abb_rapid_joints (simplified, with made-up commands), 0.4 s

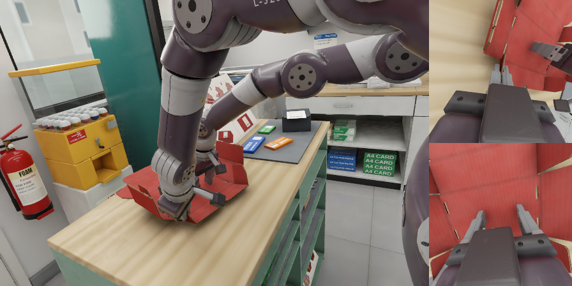R joints -19 84 2 35 -10 42 27, 669 -2 19, 32 -1 -95, -3 -100 0, 70. L joints 2 41 37 77 97 17 -83, 577 140 47, 45 -28 -85, 11 -92 37, 6. Torso joints 784. Base. Camera 117 446 432, 66 -65 -37, -73 -67 -14
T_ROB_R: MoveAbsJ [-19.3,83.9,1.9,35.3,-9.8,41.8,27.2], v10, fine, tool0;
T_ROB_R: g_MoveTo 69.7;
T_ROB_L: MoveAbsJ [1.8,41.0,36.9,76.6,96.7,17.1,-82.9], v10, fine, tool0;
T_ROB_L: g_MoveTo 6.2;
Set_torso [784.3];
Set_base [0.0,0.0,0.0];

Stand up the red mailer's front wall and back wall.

T_ROB_R: MoveAbsJ [-19.3,84.7,1.6,34.7,-9.5,42.3,26.6], v10, fine, tool0;
T_ROB_R: g_MoveTo 69.8;
T_ROB_L: MoveAbsJ [1.4,66.1,-4.2,80.4,30.8,32.5,-12.4], v500, fine, tool0;
T_ROB_L: g_MoveTo 3.0;
